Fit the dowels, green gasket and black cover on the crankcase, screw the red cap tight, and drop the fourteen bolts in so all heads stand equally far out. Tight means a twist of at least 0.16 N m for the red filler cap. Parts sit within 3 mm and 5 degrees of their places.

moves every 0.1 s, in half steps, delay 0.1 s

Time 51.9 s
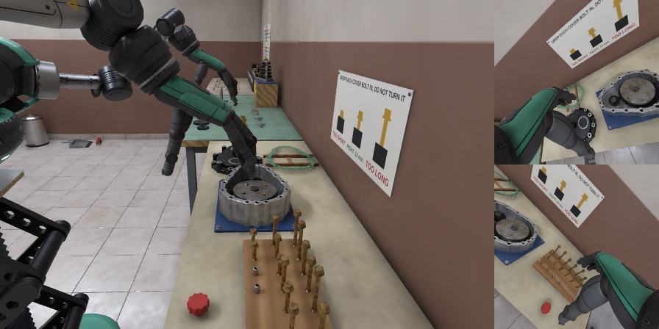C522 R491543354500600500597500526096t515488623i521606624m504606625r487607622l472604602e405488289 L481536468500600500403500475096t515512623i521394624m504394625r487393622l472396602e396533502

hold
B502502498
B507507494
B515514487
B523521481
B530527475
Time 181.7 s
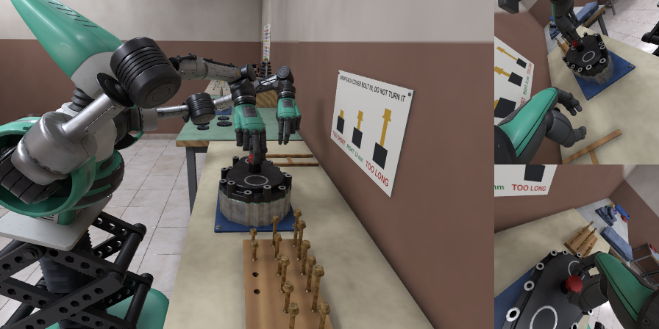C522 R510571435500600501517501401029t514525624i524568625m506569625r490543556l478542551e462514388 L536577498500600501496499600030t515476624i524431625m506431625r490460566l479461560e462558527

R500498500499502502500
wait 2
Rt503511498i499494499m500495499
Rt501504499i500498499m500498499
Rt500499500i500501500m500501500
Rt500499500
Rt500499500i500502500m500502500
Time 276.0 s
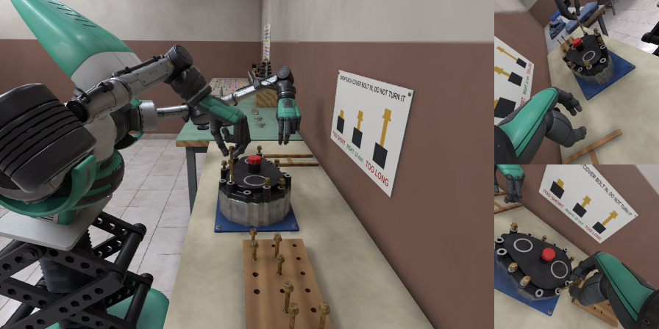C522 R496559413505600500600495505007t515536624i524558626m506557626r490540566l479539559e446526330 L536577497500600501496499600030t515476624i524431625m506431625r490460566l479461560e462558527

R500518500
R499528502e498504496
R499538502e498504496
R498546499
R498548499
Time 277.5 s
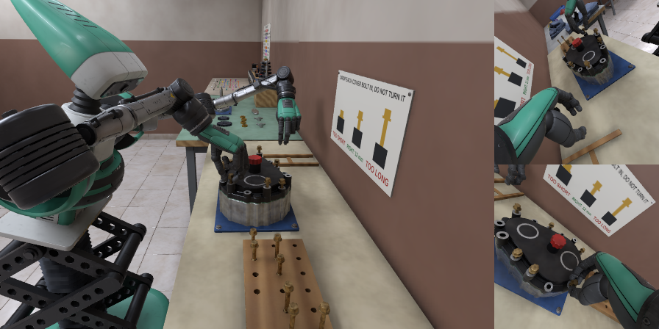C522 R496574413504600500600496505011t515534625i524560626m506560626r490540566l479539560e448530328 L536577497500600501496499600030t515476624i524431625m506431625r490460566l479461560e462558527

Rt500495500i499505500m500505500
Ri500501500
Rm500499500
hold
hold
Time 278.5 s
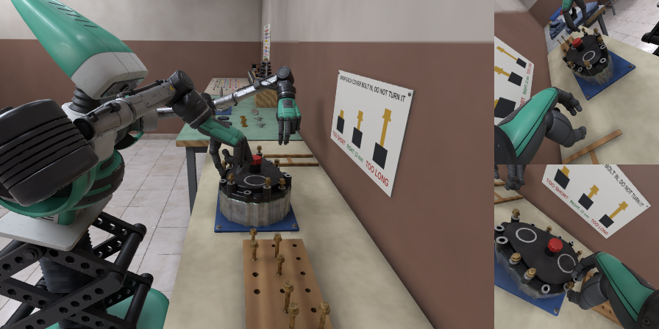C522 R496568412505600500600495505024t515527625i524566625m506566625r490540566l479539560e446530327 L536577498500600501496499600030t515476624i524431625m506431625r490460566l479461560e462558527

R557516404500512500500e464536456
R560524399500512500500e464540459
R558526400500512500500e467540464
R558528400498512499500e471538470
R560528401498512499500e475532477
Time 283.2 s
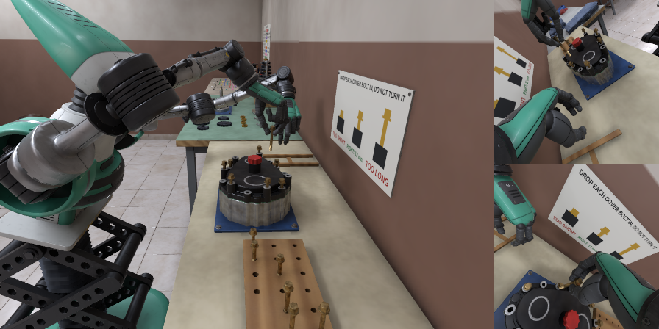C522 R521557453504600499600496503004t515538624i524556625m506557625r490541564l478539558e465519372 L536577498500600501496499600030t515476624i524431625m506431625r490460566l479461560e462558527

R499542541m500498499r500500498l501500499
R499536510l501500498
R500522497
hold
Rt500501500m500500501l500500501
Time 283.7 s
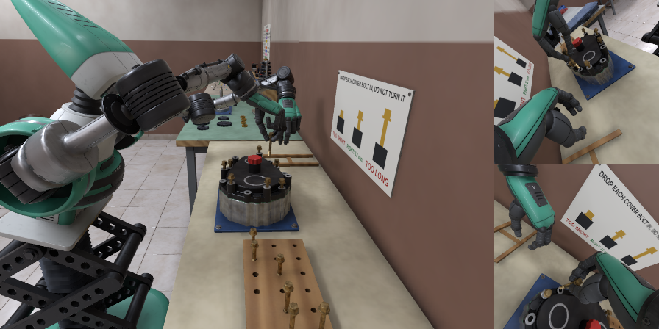C522 R521564458505600500600495505002t515539624i524555625m506556625r490541562l479539556e467521376 L536577497500600501496499600030t515476624i524431625m506431625r490460566l479461560e462558527

hold
Rt499500500r500500501
Rm500499499
Rl500500501
Rt500501500
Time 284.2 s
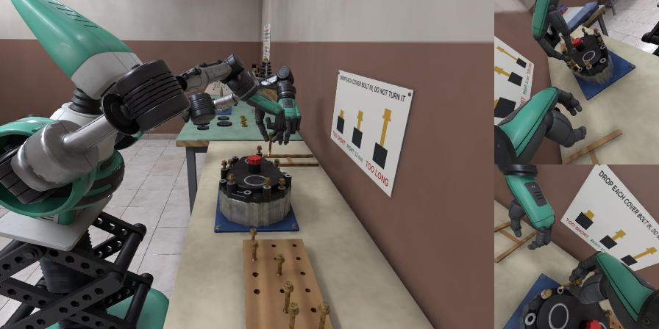C522 R521564458505600500600495505003t515538624i524555625m506557625r490541563l479539557e467521375 L536577497500600501496499600030t515476624i524431625m506431625r490460566l479461560e462558527

Rr500500501
R497500500496500499500
R497502500493500496500
R497502500488500495500
R497502500488500495500
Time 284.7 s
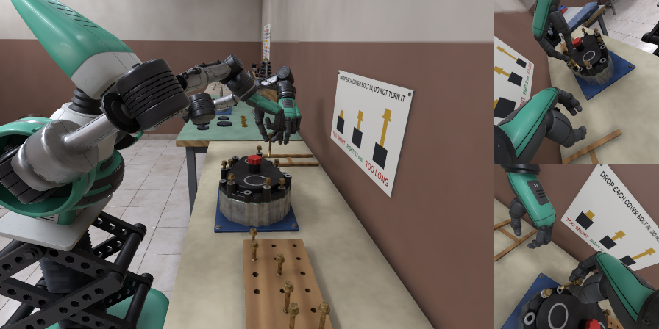C522 R521564458506600495600494505003t515538624i524555625m506557625r490541564l478539558e466521377 L536577497500600501496499600030t515476624i524431625m506431625r490460566l479461560e462558527

R497502500490500497500
R497504500490500497500
hold
hold
hold
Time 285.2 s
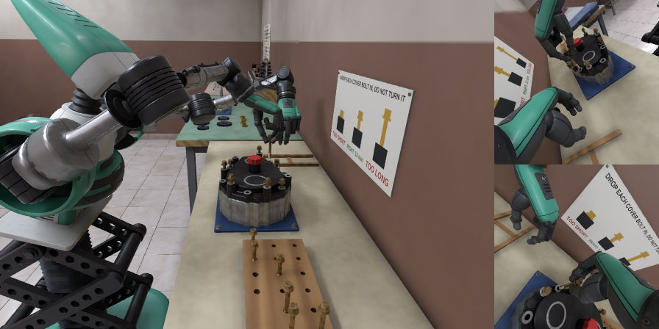C522 R521565458509599489600492506003t515538624i524555625m506557625r490541564l478539558e466520380 L536577497500600501496499600030t515476624i524431625m506431625r490460566l479461560e462558527

hold
hold
R500502500
R502506501
hold
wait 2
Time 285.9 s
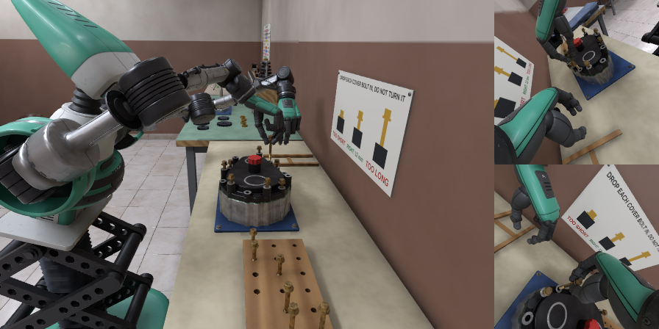C522 R521566458509599489600492506003t515538624i524555625m506557625r490541564l478539558e466520380 L536577497500600501496499600030t515476624i524431625m506431625r490460566l479461560e462558527

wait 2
R498504499
R498508499
R500514500
R500516500
R499526502
R498532499t500499500i500501500e503504500
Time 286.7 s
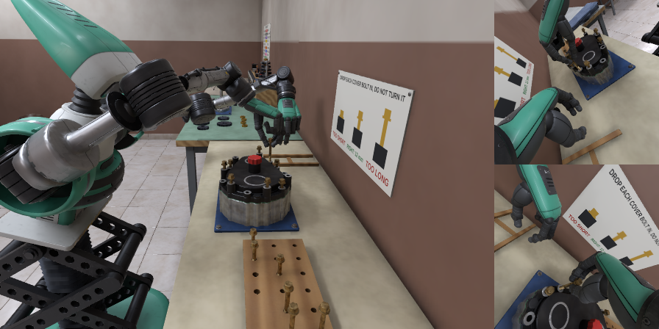C522 R521569458509599489599492506002t515539624i524555625m506556625r490541564l479539558e467522380 L536577498500600501496499600030t515476624i524431625m506431625r490460566l479461560e462558527

R498534499
R498526499
R500516500
Rt500502499i500498500
hold
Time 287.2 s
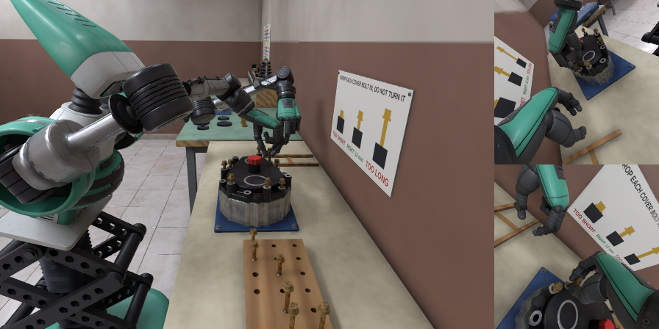C522 R521575458509599489600492506004t515537625i524556625m506557625r490541564l478539558e468523380 L536577497500600501496499600030t515476624i524431625m506431625r490460566l479461560e462558527

hold
Rt500501500i500499500
Rt500500501i500501500
Rt500499500m500501500
Rt500498500i500502500m500502500
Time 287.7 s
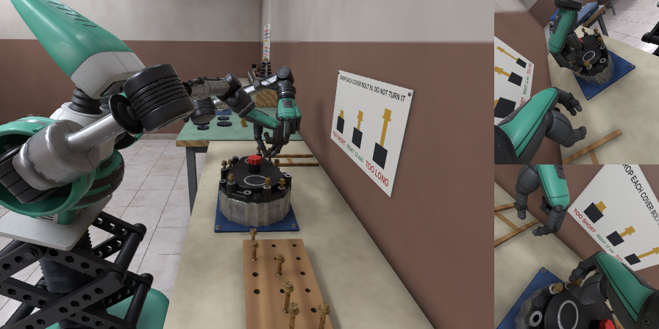C522 R521575458509599489600492506004t515538625i524556625m506557625r490541564l478539558e468523380 L536577497500600501496499600030t515476624i524431625m506431625r490460566l479461560e462558527

Rt500497500i500503500m500503500
Rt500497500i500503500m500503500
Rt500494500i500506500m500505500
Rt500493500i500508500m500507500r500500501l500500501
hold
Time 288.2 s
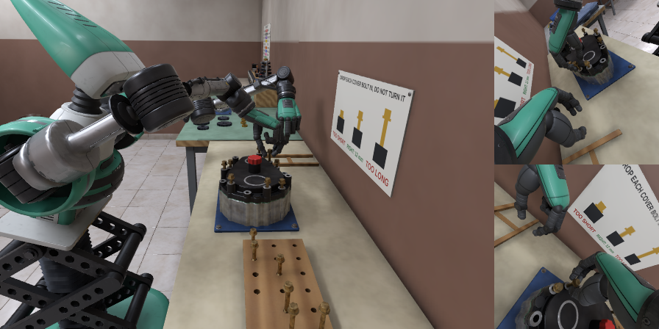C522 R521575458509599489600492506014t515532624i524561625m506562625r490541564l479539558e468523380 L536577497500600501496499600030t515476624i524431625m506431625r490460566l479461560e462558527

Rr500500502l500500501
hold
Rl501500501
hold
hold
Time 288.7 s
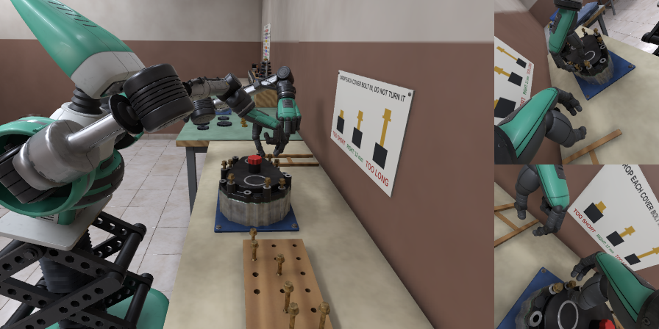C522 R521575458509599489600492506023t515528625i524566625m506566625r490541566l479539559e468523380 L536577498500600501496499600030t515476624i524431625m506431625r490460566l479461560e462558527

R498494499
R498468499
R500442494
R500432472
R499442442503500500500e483478446
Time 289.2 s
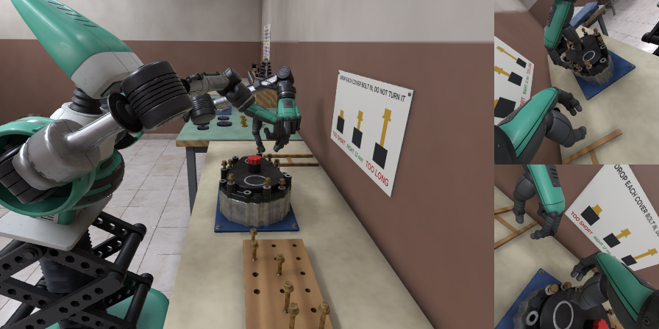C522 R521568458509599489599492506024t515528625i524566625m506566625r490541566l479539560e466521378 L536577498500600501496499600030t515476624i524431625m506431625r490460566l479461560e462558527

R498470409e481488414
R499498389503500503500e481504395
R500514379503500503500e478516387
R500516379503500503500e471522389
R500514379e464526394
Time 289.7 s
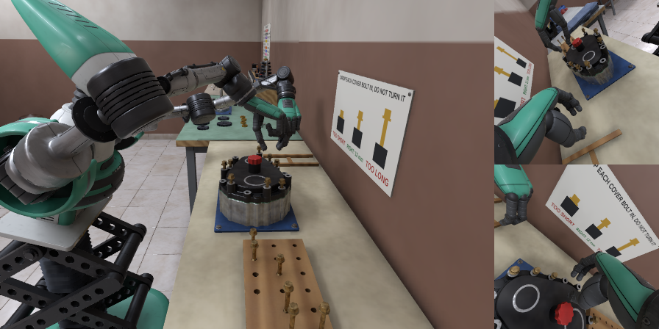C522 R522564433508599492600492505024t515528625i524566625m506566625r490541566l479539560e461521352 L536577497500600501496499600030t515476624i524431625m506431625r490460566l479461560e462558527

R500516382502500501500e459532400
R500516382503500503500e452534405
R500516379e447538411
R500514379503500503500e442542417
R500516379e438544424
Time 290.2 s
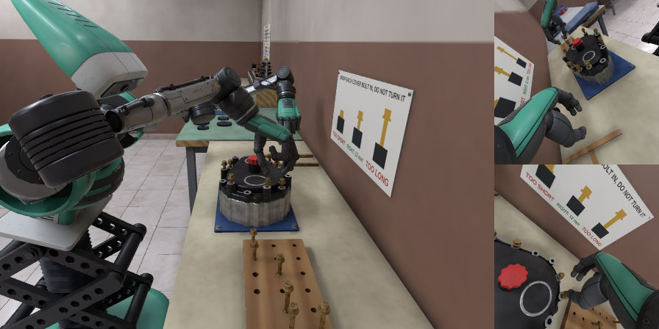C522 R522568403507600494600493505024t515528625i524566625m506566625r490541566l479539560e449531329 L536577497500600501496499600030t515476624i524431625m506431625r490460566l479461560e462558527

R501516381503500503500
R500514382
R499516381503502503500
R500514379
R500514379503500503500
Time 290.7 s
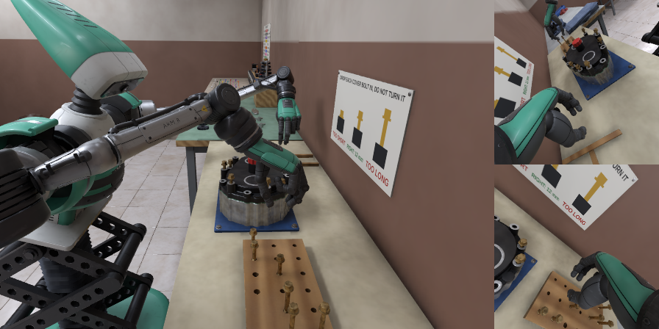C522 R522572373506600497600494505024t515528625i524566625m506566625r490541566l479539560e433543314 L536577497500600501496499600030t515476624i524431625m506431625r490460566l479461560e462558527

R500514379
R499516381503500500500
R499522387503500500500
R500542416
R500564450
